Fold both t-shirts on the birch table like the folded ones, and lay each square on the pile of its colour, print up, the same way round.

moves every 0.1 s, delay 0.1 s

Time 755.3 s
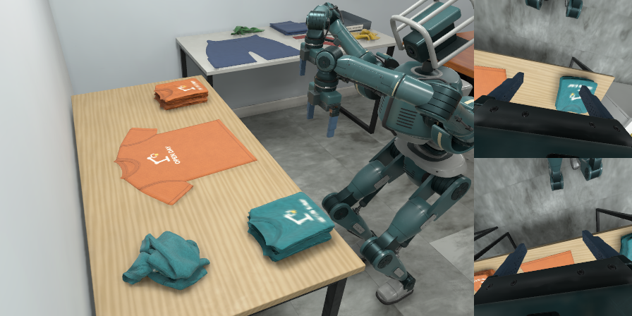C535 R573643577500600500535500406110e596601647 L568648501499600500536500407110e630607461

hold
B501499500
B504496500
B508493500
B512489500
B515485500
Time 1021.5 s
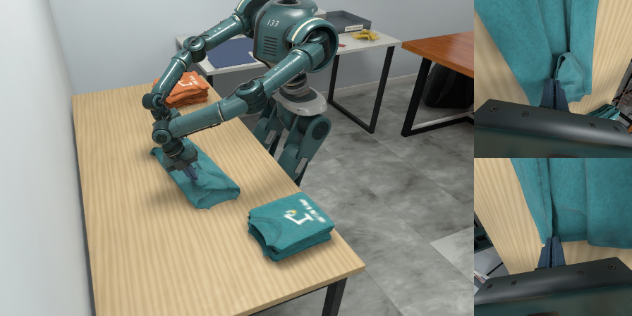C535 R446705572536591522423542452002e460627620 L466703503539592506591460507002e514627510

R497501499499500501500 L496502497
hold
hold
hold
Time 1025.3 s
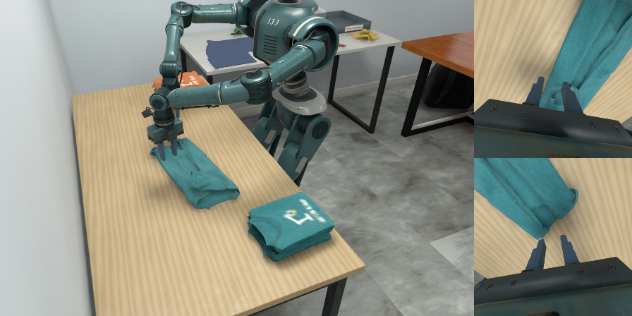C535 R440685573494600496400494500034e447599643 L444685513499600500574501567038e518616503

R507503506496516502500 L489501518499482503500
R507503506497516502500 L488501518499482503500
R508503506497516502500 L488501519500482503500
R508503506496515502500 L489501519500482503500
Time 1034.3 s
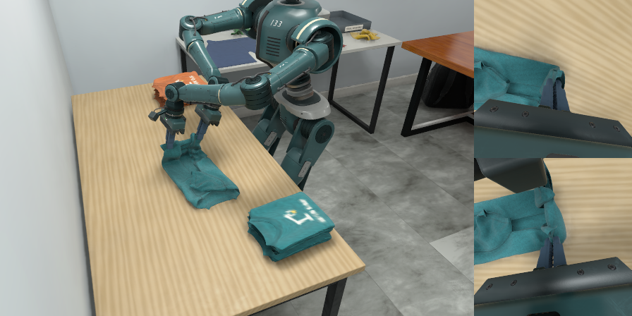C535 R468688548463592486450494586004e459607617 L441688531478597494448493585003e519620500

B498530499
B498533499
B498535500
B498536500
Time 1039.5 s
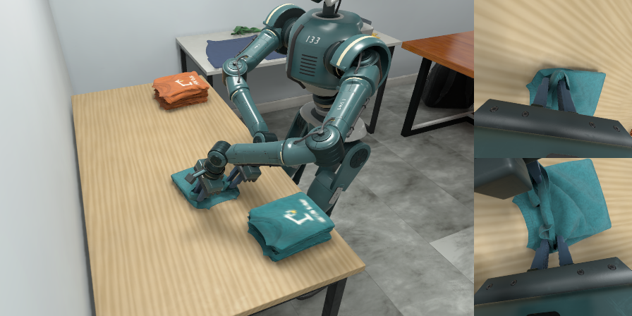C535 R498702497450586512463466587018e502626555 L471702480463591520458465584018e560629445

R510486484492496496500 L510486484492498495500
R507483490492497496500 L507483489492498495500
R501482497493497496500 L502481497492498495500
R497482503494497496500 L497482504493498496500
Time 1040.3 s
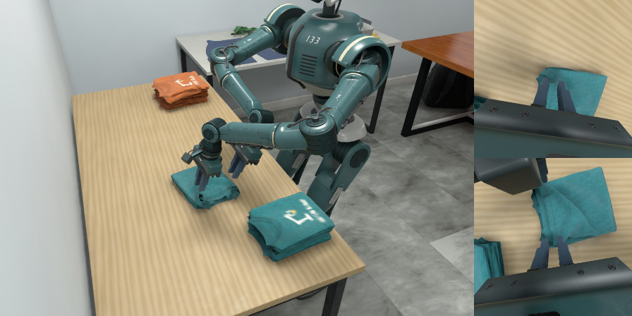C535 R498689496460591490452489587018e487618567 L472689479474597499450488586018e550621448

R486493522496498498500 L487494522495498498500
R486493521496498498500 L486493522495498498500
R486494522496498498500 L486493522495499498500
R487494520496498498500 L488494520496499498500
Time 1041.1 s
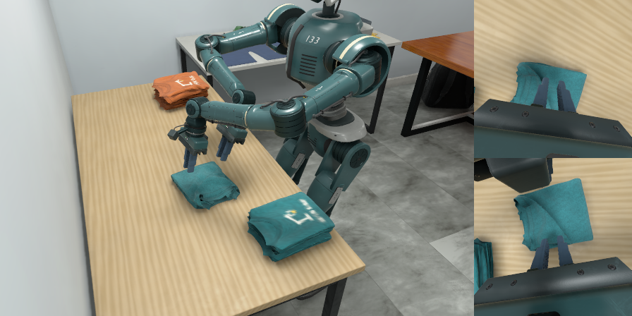C535 R490684510465591478447500585018e476615587 L463684494479597488447500585018e537619461

R494503509498500499526 L494503509498500499526
R488506518496498498500 L488506518496499498500
R485508523496497498500 L486507524495498497500
R486507523496498498500 L486506523494498497500
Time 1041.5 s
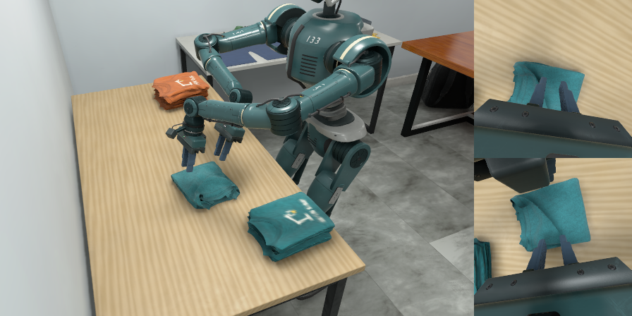C535 R487685514467591475447504584032e475616593 L461686497481597485447503585031e533619466

R487507521495498498500 L487507520494499498500
R487509521495497498500 L487509520495499498500
R488512520496497498500e499503530 L488511520495499498500
R489514518496498498500e500502527 L489513518495499498500
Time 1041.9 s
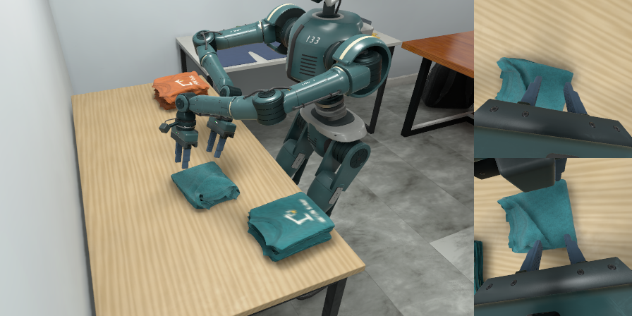C535 R481690525472590467443512581044e472618611 L454690508486596475445513582044e524621487

R490517516496498498500 L490517516496499498500
R492519514497498498500 L492518514497499498500
R495512508 L496511508
L498503502499500500500
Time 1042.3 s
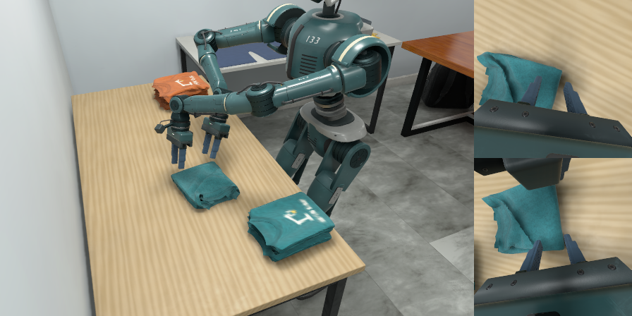C535 R477696531475589462441518579044e473620619 L450696514490595470444519581044e522625501

hold
hold
R501507499499500499500 L501507499500500501500
R502515498 L502514497
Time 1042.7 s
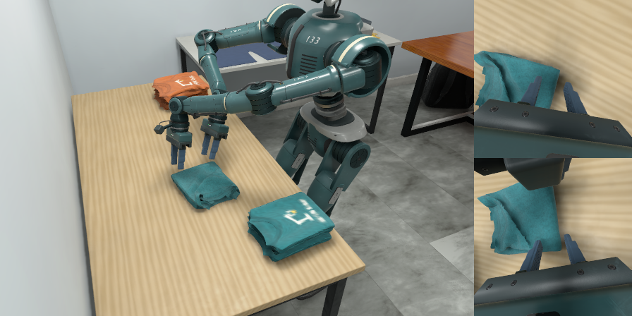C535 R477697531475589461441518579044e473621620 L450697515490595469444520581044e522626503

R502517497 L503517496
R502515497 L502516497
R502509499 L501510499
R500504500
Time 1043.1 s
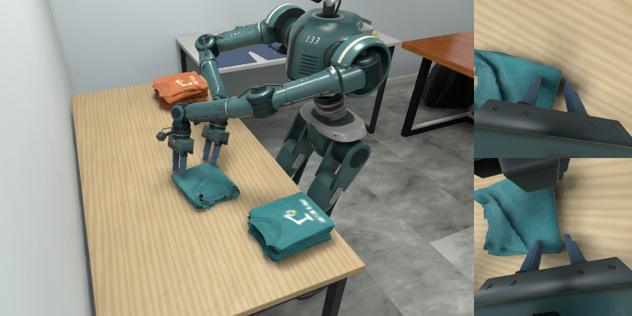C535 R478704530476589461441519579044e474626618 L451704513489595469444520581044e523629504

L500500500499499501500
hold
L500500500500500500500
hold
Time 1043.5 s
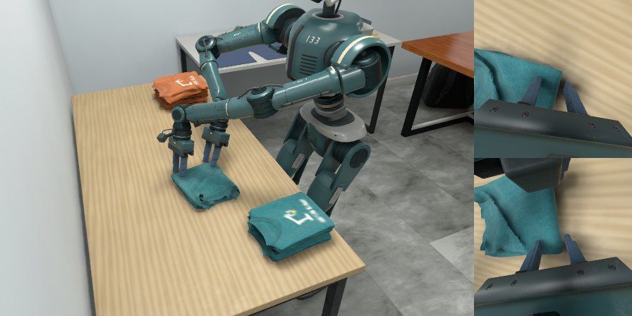C535 R477705530476589461441519579044e474626618 L451704513489594469444520580044e523629504

R500500500 L500501500
R500505500 L500506500
R500510500 L500511500
R500509500 L499509500
R500505500 L499505500
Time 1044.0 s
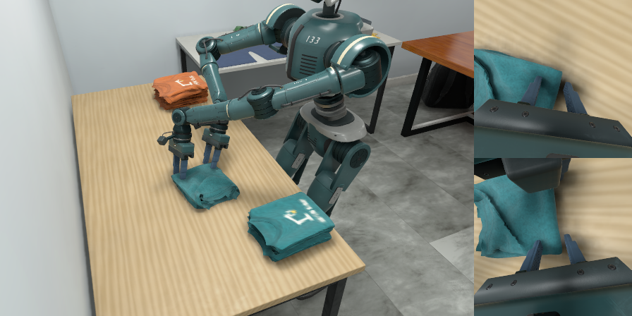C535 R477707530476589461441519579044e475627618 L451707513489594469443520580044e524630506

R500503500 L500503500
L500503500
R500503500500500499500 L500504500
hold
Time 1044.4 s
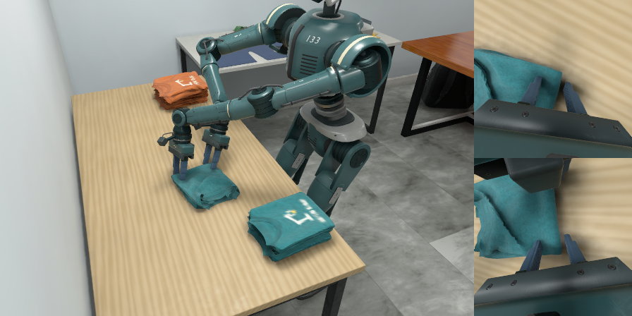C535 R477707530476589460441519579044e475628617 L451708513489594469444520580044e524631508

hold
hold
hold
R500503500500500499460 L500503499500500500460
R501503498500500499460 L501503498500500500460
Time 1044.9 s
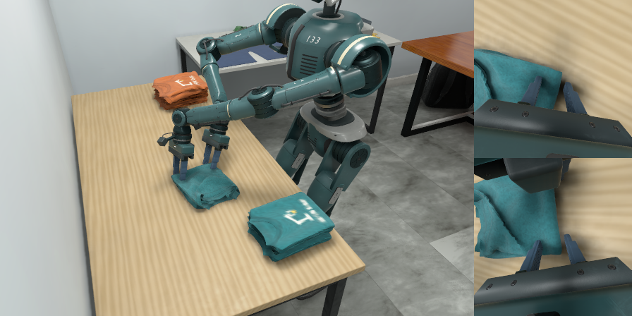C535 R477707530476589461442519579043e475628618 L451708513488594469444520580044e524631508

R502502496500500500462 L503503496500500499460
R502502496500500500500 L503502494
R503503496 L503502496500500500500
R502504497 L503503495
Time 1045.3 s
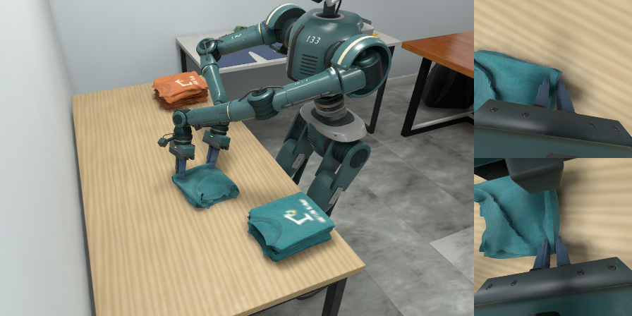C535 R478707528476588460441520579007e475628616 L452708512489594469444520580008e524631504

R502504497 L503504494
R503504497 L503504493
R504504496 L503503493
L502503494
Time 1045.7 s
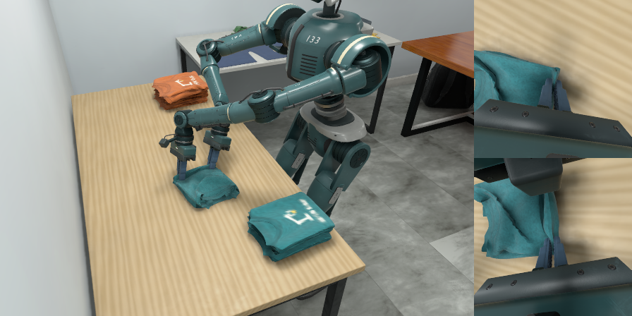C535 R479707526476588460441520579006e475629615 L453708511488594469444519580006e524631500

R502503499
hold
hold
R501504500
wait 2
R507492491503501501500 L506491489502500500500
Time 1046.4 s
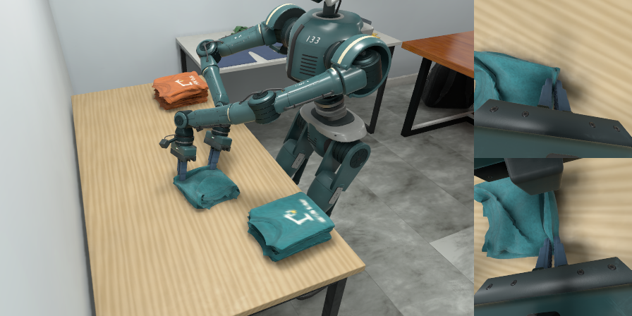C535 R479707526476588460441520579006e475629614 L453708510488594469444519580006e524631499

R513480483505501502500 L512478480503501501500
R514473478505502502500 L514471475504501502500
R514471479504502502500 L514469477505501502500
R513470480504502502500e500484469 L513469479505501501500
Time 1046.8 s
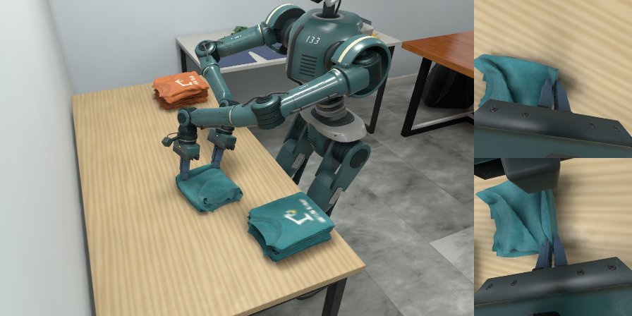C535 R484700520473590465442514580006e475627606 L457700503486595473445515582006e527626482

R513470479504502501500e501483469 L512469479504501501500
R513471478504502501500e503484470 L513470478503501501500
R513471480504502501500 L513469479504500501500
R512469481504502502500 L511468480504500501500
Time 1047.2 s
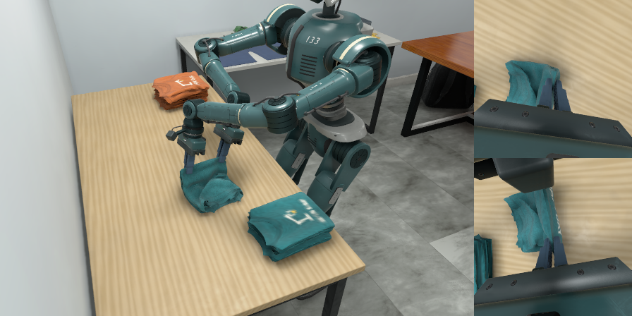C535 R489687511470591471444508583006e475620593 L463687494484596479446509584006e533619466

R510469482503501502500 L510468480504501501500
R507467484503500502500 L508467482504499502500
R504465486503499502500 L505464484503498502500
R502464489502498502500 L504464485503497502500
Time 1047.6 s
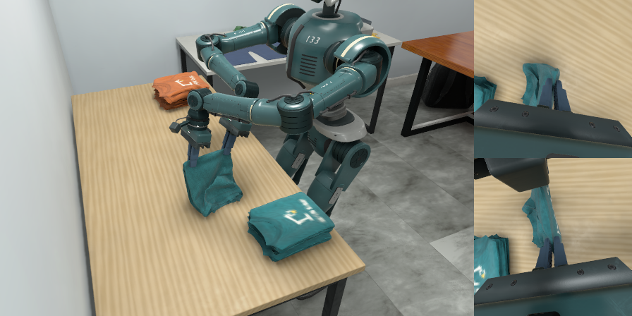C535 R494671502467591477445501584006e479610580 L468671485481597485445502584006e542610453

R500465490502498502500 L503464486503497502500
R498467491503498503500 L501466488503497502500
R495470493503497503500 L500470489503496502500
R491475496503493502500 L498476489503492501500
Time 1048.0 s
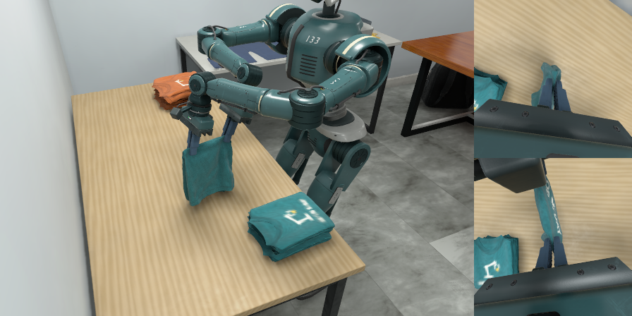C535 R494656498464591479442496581006e480602576 L469656479478597489442496581006e547604449

R485480499504488501500 L495481491505488501500
R481486501504486501500 L493486493505485501500
R479489502504486501500 L493488494505485501500
R478489503505486501500 L493489494505485501500
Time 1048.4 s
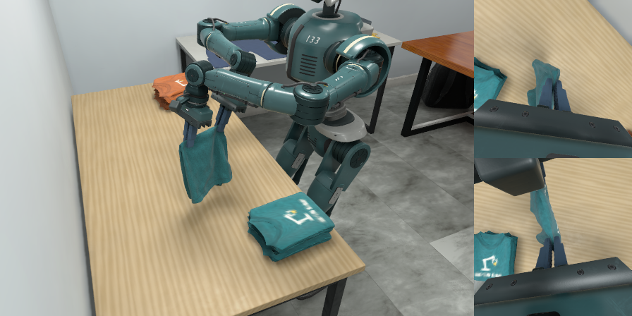C535 R487648498466592478429490570006e479598580 L467648475479597492428490568006e546602449

R478489503505485501500 L492489494505484501500
R479489503504485502500 L492489494505484501500
R479490503504486501500 L492489494504485501500
R478490503505486501500 L492490494504485501500
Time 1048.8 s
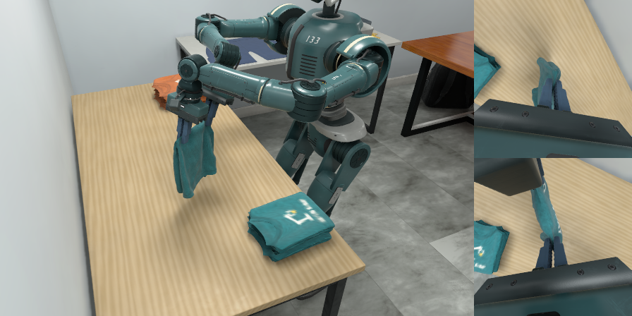C535 R479643499469592477417485554006e477596583 L464643473479598494415485551006e545601451

R477490503505485501500 L491490494505485502500
R475491503505485502500 L490491495505485502500
R473493502504486503500 L487493497505485502500
R468495501504486504500 L484495498504485504500
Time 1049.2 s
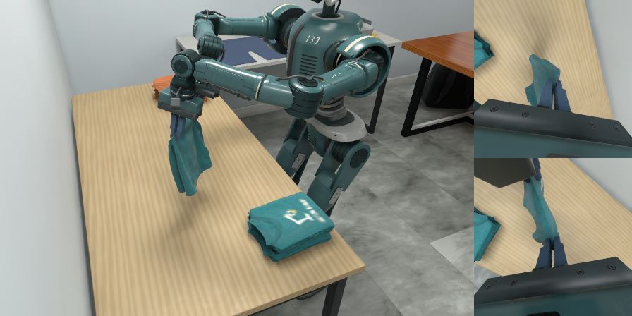C535 R467639500472594478407480531006e476594587 L459639470478597497406480527006e542599454

R465497500504485505500 L481497498504486506500
R464499499504485506500 L479498499504486506500
R463499499503485506500 L479499500504485506500
R462499499503485505500 L478499501503486506500
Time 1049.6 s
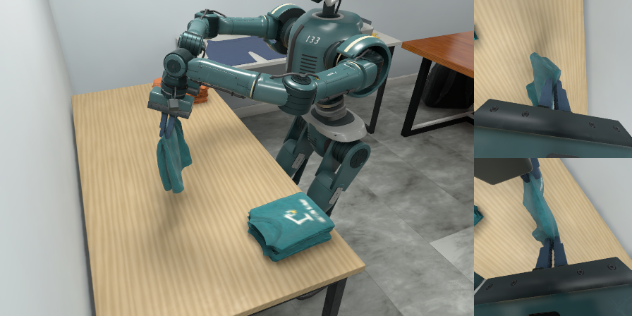C535 R451637500470593477404472508006e476594586 L451637470471596498404471504006e538599457

R462500500504486506500 L478499500504486506500
R462500499504486506500 L478498499504485506500
R462499499503485506500 L479499499504485505500
R462498499503485506500 L479499500504486505500
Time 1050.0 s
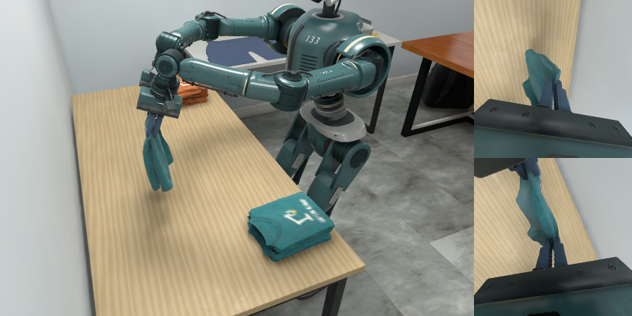C535 R436637499469592476407465489006e477595583 L442637470464593496408464484006e535599462

R465499499503486505500 L480498500503487506500
R478500500502492504500 L488499499502492504500
R492500500501497502500 L496499499
R499499501 L500499500500499500500
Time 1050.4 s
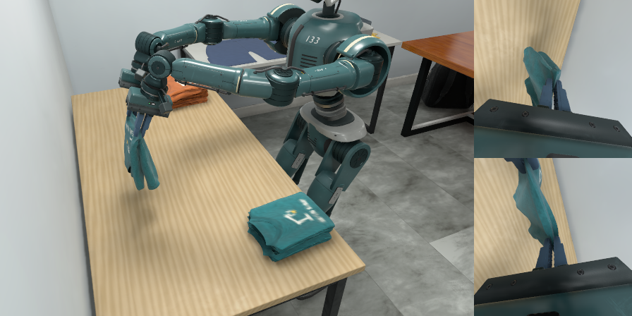C535 R422637499467590473413460471006e481596576 L434637470459591494415460466006e531599468

hold
hold
hold
hold
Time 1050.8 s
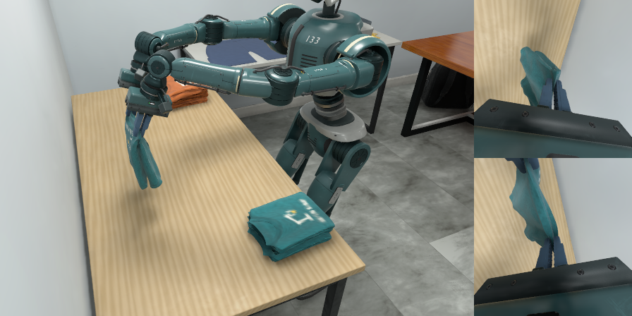C535 R422636499467591473413460470006e481596576 L434636470459591494415460466006e530599468

hold
hold
hold
hold
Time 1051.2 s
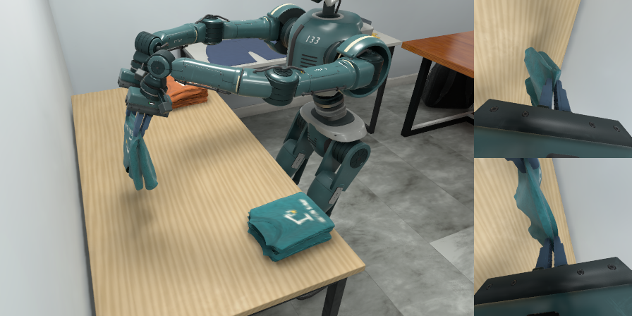C535 R422636499467591473413460470006e481596576 L434636470459591494415460466006e531599468

hold
hold
hold
hold
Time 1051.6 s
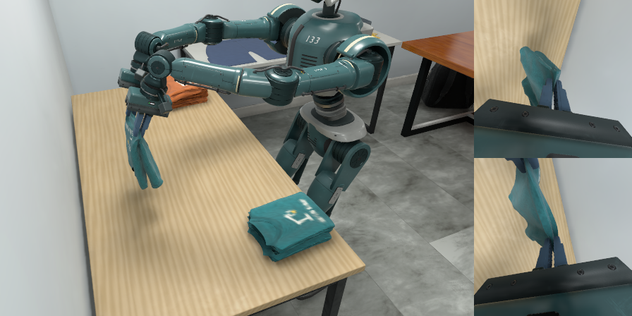C535 R422636499467591473413460470006e481596576 L434636470459591494415460466006e531599468

hold
hold
hold
hold
